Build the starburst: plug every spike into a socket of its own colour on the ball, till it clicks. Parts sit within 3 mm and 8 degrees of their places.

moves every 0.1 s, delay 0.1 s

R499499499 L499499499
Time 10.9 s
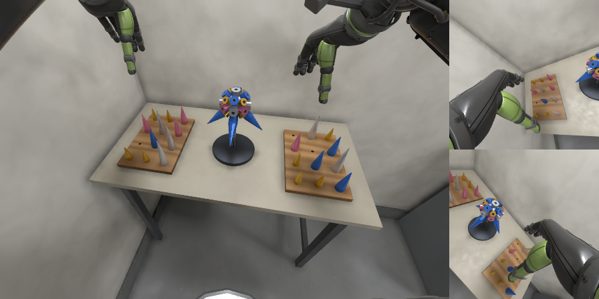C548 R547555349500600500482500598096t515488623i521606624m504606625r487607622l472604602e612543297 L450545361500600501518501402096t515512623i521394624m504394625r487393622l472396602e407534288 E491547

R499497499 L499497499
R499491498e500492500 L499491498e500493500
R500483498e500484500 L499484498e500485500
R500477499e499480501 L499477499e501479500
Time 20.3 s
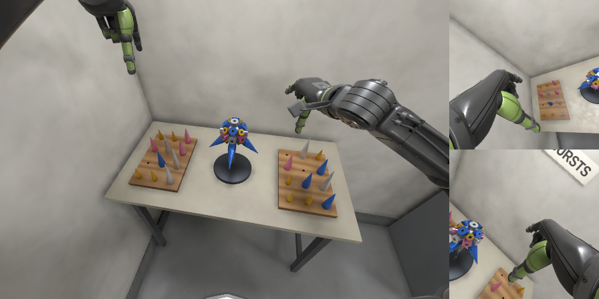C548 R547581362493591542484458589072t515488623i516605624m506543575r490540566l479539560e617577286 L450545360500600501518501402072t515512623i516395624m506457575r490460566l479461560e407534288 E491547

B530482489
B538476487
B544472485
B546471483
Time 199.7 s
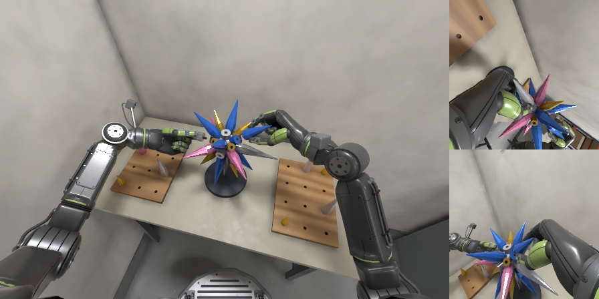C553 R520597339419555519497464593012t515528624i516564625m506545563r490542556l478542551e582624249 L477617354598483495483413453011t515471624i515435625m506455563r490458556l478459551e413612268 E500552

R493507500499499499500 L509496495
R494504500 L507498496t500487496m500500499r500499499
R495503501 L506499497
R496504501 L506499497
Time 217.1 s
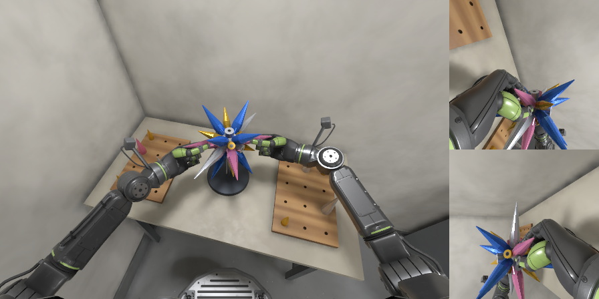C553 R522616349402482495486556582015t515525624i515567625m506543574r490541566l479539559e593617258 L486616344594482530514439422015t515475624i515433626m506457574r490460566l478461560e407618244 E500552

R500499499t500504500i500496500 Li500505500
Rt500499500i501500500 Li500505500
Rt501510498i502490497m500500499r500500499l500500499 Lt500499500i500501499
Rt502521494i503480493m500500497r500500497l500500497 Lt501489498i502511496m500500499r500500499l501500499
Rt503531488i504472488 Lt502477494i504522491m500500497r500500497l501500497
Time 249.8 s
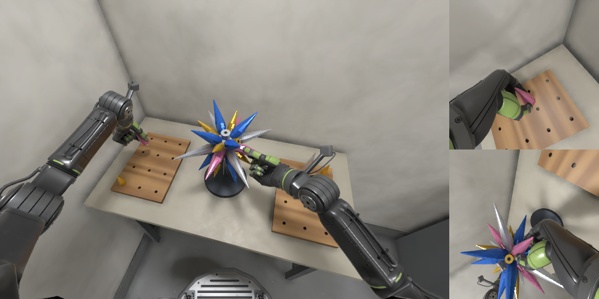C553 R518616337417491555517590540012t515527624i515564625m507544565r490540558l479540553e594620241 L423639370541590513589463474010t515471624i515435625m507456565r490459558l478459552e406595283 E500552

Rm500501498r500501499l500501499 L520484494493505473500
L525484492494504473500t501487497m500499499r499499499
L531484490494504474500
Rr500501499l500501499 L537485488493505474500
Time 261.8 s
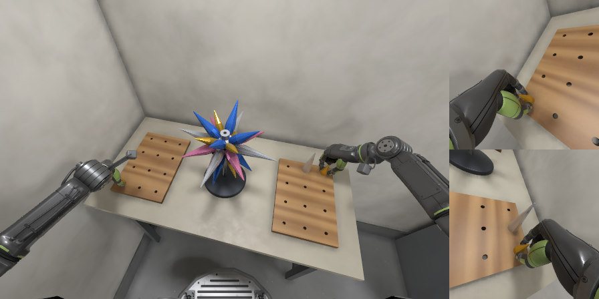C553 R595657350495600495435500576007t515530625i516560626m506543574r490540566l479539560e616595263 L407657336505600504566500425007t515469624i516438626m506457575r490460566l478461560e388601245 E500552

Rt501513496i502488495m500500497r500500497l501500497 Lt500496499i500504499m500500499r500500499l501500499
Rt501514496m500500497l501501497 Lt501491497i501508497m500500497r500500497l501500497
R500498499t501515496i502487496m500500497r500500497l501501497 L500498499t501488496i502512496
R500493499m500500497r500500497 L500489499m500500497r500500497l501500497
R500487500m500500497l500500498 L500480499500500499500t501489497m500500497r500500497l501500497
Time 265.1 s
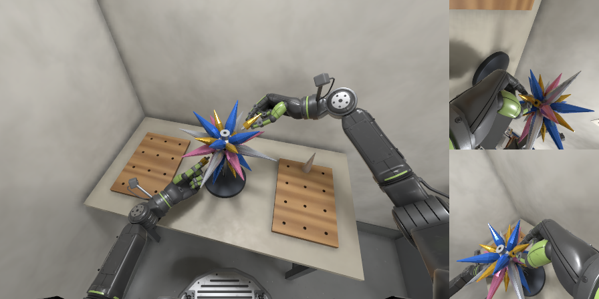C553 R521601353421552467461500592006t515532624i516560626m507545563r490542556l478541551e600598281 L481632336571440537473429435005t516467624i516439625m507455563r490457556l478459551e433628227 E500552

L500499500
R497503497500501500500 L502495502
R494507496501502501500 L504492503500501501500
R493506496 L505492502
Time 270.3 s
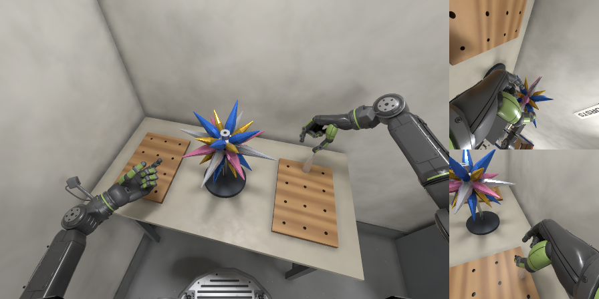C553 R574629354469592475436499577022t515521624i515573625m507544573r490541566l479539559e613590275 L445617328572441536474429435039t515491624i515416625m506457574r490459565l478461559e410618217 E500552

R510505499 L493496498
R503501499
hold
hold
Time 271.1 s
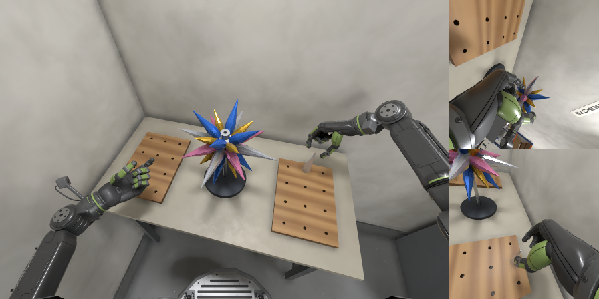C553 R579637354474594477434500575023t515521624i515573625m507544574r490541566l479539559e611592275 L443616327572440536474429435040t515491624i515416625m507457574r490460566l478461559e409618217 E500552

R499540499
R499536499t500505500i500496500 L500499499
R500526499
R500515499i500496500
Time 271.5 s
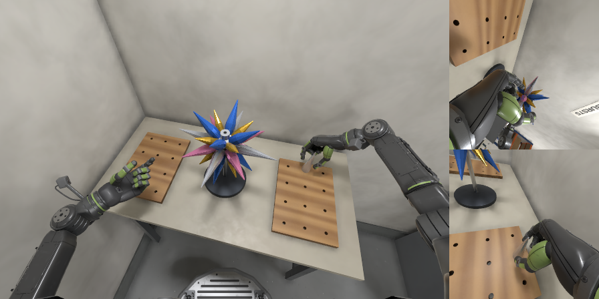C553 R579654354474594477434500575020t515523624i515571625m507544575r490541566l479539559e606597276 L443616327572440536474429435040t515491624i515416625m507457574r490460566l478461559e409618217 E500552

R500506499t500504500i500496500
Rt500504500i500496500
Ri500496500
Rt500498500i500496500
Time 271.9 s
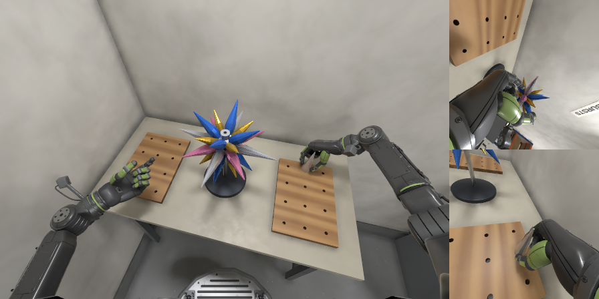C553 R579657354474594477434500576013t515527624i515567625m507544575r490541566l479539559e605598277 L443616327572440536474429435040t515491624i515416625m507457574r490460566l478461559e409618217 E500552

Rt500501500i500499500
Rt500506499i500495499m500500499
R499498499t501513497i501492497m500500497r500500497l500500498
R500489499t501514496i502488496e506494499
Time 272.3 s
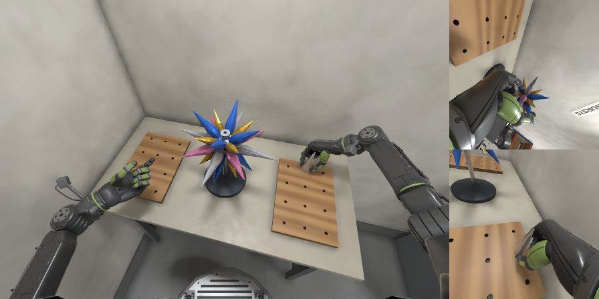C553 R579657354474594477434500576013t515526625i515565626m507544574r490541566l479539559e605598277 L443616327572440536474429435040t515491624i515416625m507457574r490460566l478461559e409618217 E500552

R500478500m500500497l501500497
R500463500t501513497i502488497m500500497r499500497l501501497
R497451499m500500497
R486446498500499500500m500500497r500500497l500500498
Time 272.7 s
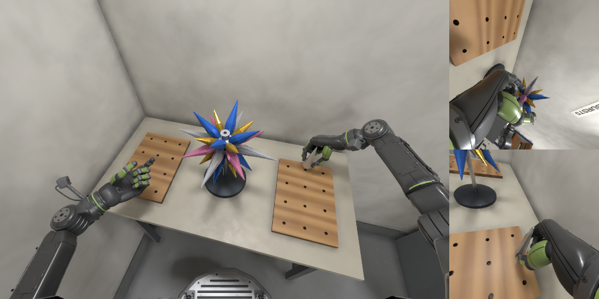C553 R579646354474594477434500576011t515529624i516565625m507544570r490541562l479539556e611593275 L443616327572440536474429435040t515491624i515416625m507457574r490460566l478461559e409618217 E500552

R473446497500498500500m500500497r500501497l500500498
R463449496500497500500
R457453495500497500500m500500497r500501497l500501498
R455455495500497500500
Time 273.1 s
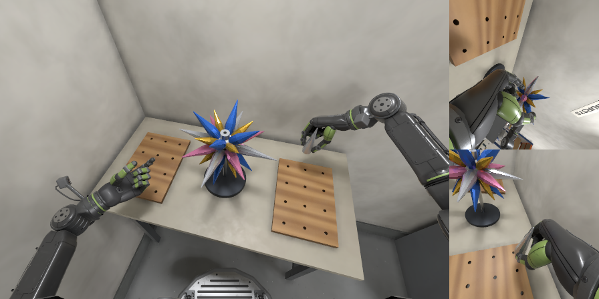C553 R568625353475594477432500574011t515529624i516565625m507544567r490541559l479540553e613589276 L443616327572440536474429435040t515491624i515416625m507457574r490460566l478461559e409618217 E500552

R454455495500497500500m500500497r500501498l500501498e493489518
R452457494500497501500
R450460494500497501500
R447465494500497500500
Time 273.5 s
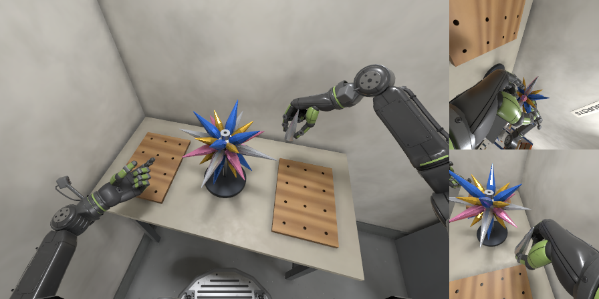C553 R548606351476594476429500571011t515529624i516565625m507544564r490542556l478541551e609585284 L443616327572440536474429435040t515491624i515416625m507457574r490460566l478461559e409618217 E500552

R445469493500497500500
R443474493500496501500
R442478493500496501500
R446483493500497500500
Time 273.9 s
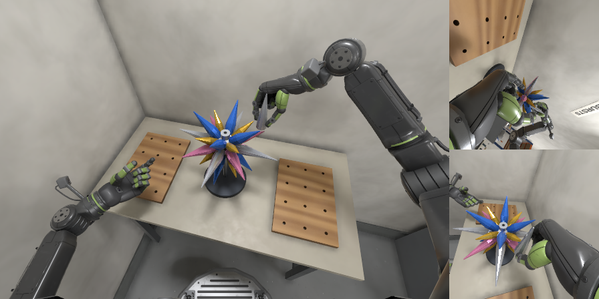C553 R521592348477594474425500566011t515529624i516565625m507544563r490542556l478541551e594581298 L443616327572440536474429435040t515491624i515416625m507457574r490460566l478461559e410618217 E500552

R454488494500497500500
R468496495
R481502497500499501500
R493502498
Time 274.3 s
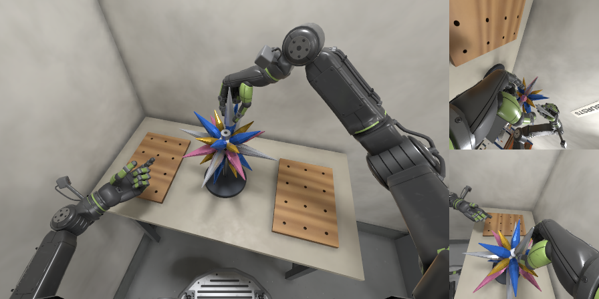C553 R504588345478594473423501563011t515529624i516565625m507544563r490542556l478541551e585580303 L443616327572440536474429435040t515491624i515416625m507457574r490460566l478461559e410618217 E500552

R499500498
hold
hold
hold
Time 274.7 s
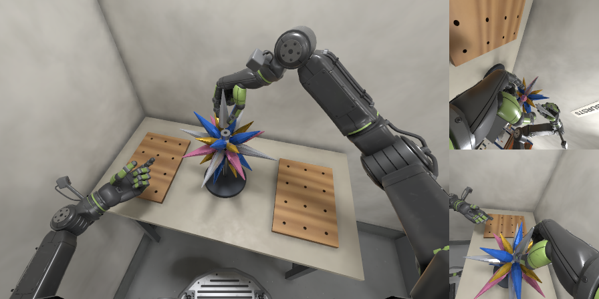C553 R501589345478594473423500563011t515529624i516565625m507544563r490542556l478541551e583580303 L443616327572440536474429435040t515491624i515416625m507457574r490460566l478461559e410618217 E500552

hold
R502499499
R503499499
hold
R501499499
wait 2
R502505499
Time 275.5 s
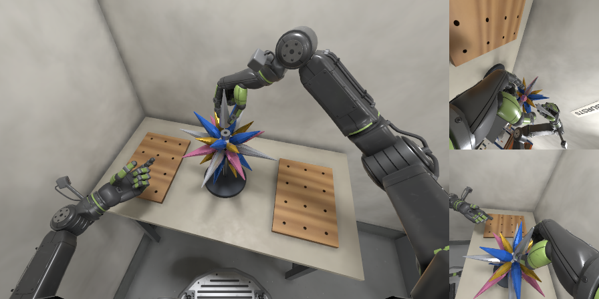C553 R502589345478594473423500563011t515529624i516565625m507544563r490542556l478541551e584580303 L443616327572440536474429435040t515491624i515416625m507457574r490460566l478461559e410618217 E500552

R503511499500500501500
R503511499500500502500
R501508499
R500507499
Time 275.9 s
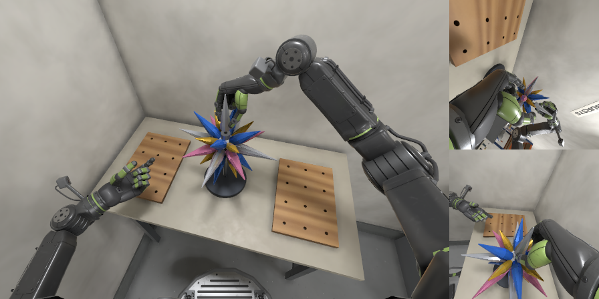C553 R502593345477593473423499563011t515529624i516565625m507544563r490542556l478541551e585583302 L443616327572440536474429435040t515491624i515416625m507457574r490460566l478461559e410618217 E500552

R500506499
R501506499
R501506499
hold
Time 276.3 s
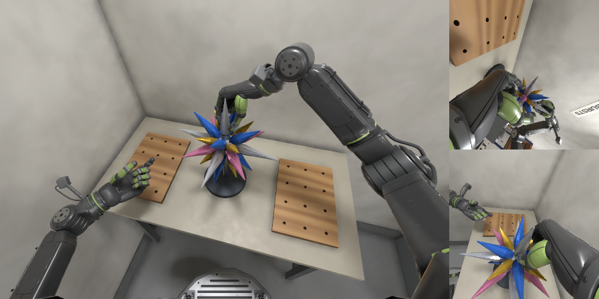C553 R502596345476593473423499563011t515529624i516565625m507544563r490542556l478541551e585585301 L443616327572440536474429435040t515491624i515416625m507457574r490460566l478461559e410618217 E500552

hold
R501503500t501516495i502484495m500501500l500501500
R501506500t503527490i504474490l500501501
R501509499t503534486i505468486
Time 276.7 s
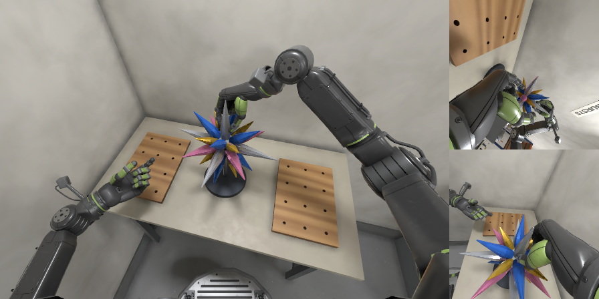C553 R502597345476593473422499563011t516528624i516565625m507544563r490542556l478541551e585585301 L443616327572440536474429435040t515491624i515416625m507457574r490460566l478461559e410618217 E500552

R501512499t503534485i506468485
R500515500499500499500l500500499
R500518500r499501499
R500518499m500500499
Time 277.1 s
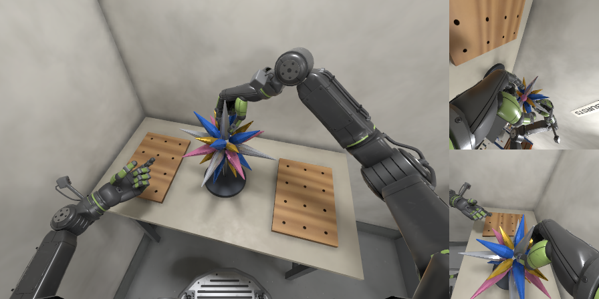C553 R502598346475593473422497563011t517529624i515564625m507545563r490542556l478542551e585586301 L443616328572440536474429435040t515491624i515416625m507457574r490460566l478461559e409618218 E500552

hold
R500511499 L500500502
R500505499
R500504499
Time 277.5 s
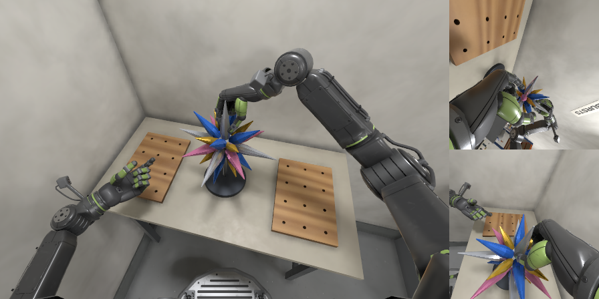C553 R502598346476593473422498563011t517529624i515563625m507545562r489543556l478542551e585586301 L443616328572440536474429435040t515491624i515416625m507457574r490460566l478461559e410618218 E500552

hold
R501505499
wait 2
R501502499
R501499499
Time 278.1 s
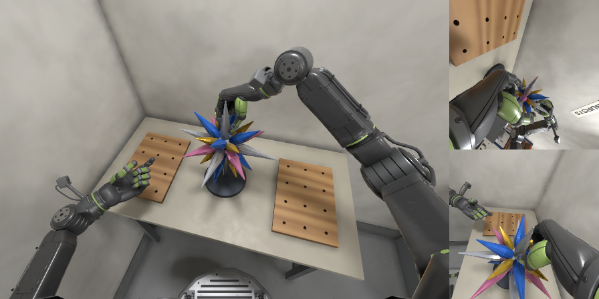C553 R502598346476593473422498563011t516528624i515563625m507545562r489543556l478542551e585585301 L443616327572440536474429435040t515491624i515416625m507457574r490460566l478461559e410618217 E500552

R501497499
R501496499
R501496499
hold
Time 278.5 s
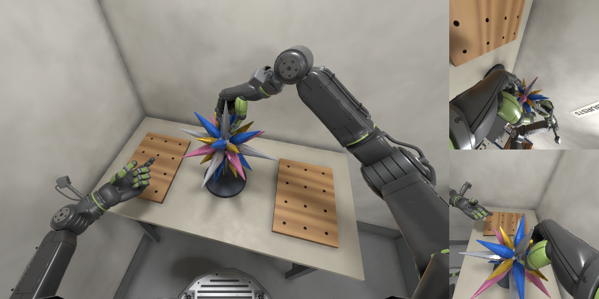C553 R502597345477593472422499563011t516528624i515563625m507545562r489543556l478542551e585585300 L443616327572440536474429435040t515491624i515416625m507457574r490460566l478461559e410618217 E500552

hold
R501494499t502518495i503484495
R501492499t500499500i500499500
R501487499t500498500i500502500
R501482499t500496500i500504500
R501474499t500496500i500504500
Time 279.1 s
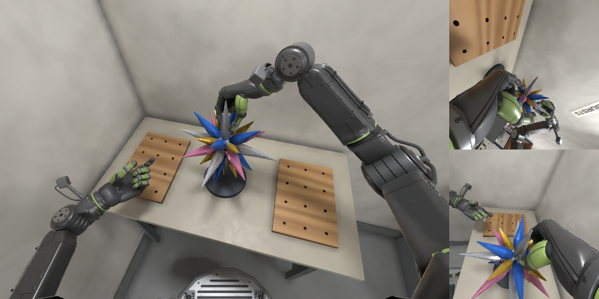C553 R502594345476593473423499563013t516527624i515565625m507545562r489543556l478542551e585583302 L443616327572440536474429435040t515491624i515416625m507457574r490460566l478461559e410618217 E500552

R501462499t500496500m500499503r500498502l501499502
R502451498i500502500m500498507r500499504l500499503
R508447495i500502500m499498508r500498507l501498506
R525459487m499499507l500499504
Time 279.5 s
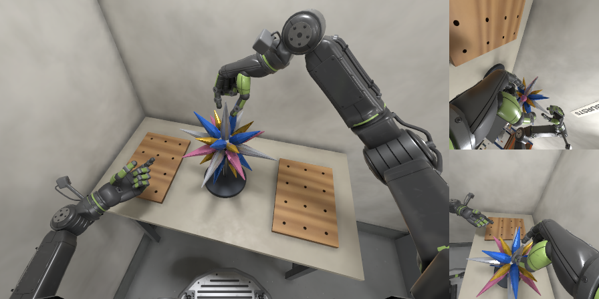C553 R503579345476593473422499563018t515523624i515568625m507544565r490542558l478541552e583575305 L443616327572440536474429435040t515491624i515416625m507457574r490460566l478461559e410618217 E500552

R542475478t500494500i500507500m499501505r500500504l500500503e532490489
R552486473t500486500i500514500m500500502r500500502l501500502
R554491471i500513500m500501502r500500502l501500502
R553495471r500500502
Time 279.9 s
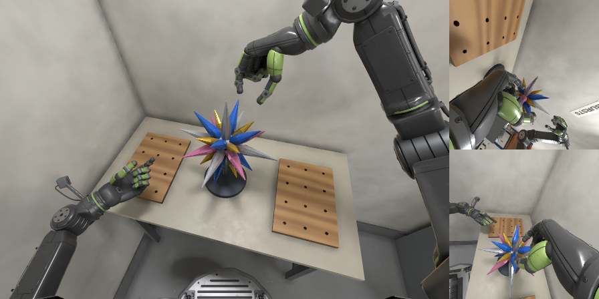C553 R521565336476593473423499563032t515514624i515579625m506543573r490541564l478540558e599570299 L443616327572440536474429435040t515491624i515416625m507457574r490460566l478461559e410618217 E500552

R552495473l500500501
R548495475r500499501
R542495477
R531497482r500499501l501499501
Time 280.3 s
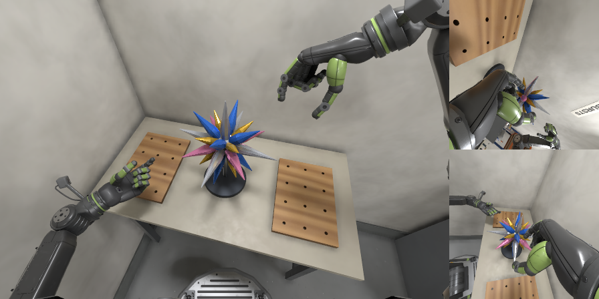C553 R543563325477593473423499563040t515509624i515584625m506544574r490540565l478540559e614571286 L443616327572440536474429435040t515491624i515416625m507457574r490460566l478461559e409618217 E500552

R519498489
R509499495
R502499498
hold
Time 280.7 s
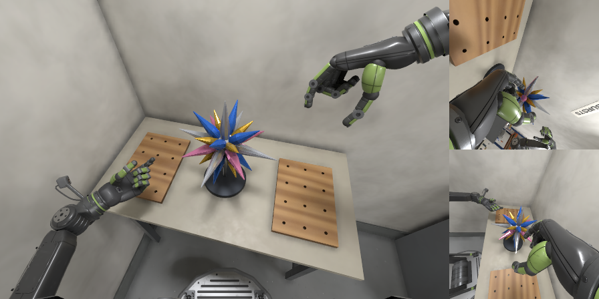C553 R550563321477593473422499563040t516509624i515584625m506544574r490540566l479539560e618571282 L443616327572441536474429435040t515491624i515416625m507457574r490460566l478461559e409618217 E500552

hold
hold
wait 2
R499499499
hold
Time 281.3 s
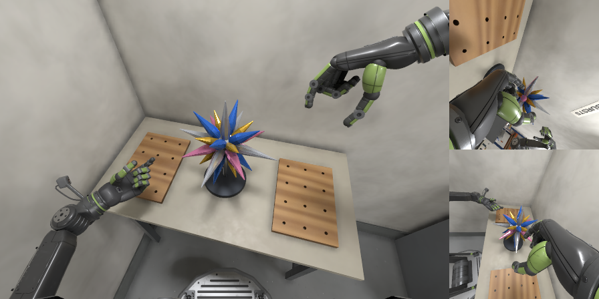C553 R550563321477593472422499563040t516509624i515584625m506544574r490540566l479539560e618570282 L443616327572440536474429435040t515491624i515416625m507457574r490460566l478461559e409618217 E500552

hold
hold
hold
hold
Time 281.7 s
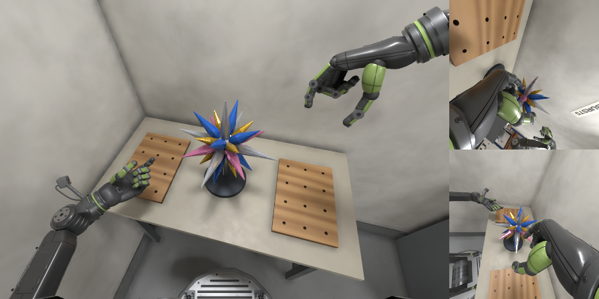C553 R550563321477593473422499563040t516509624i515584625m506544574r490540566l479539560e618570282 L443616327572440536474429435040t515491624i515416625m507457574r490460566l478461559e409618217 E500552

hold
hold
hold
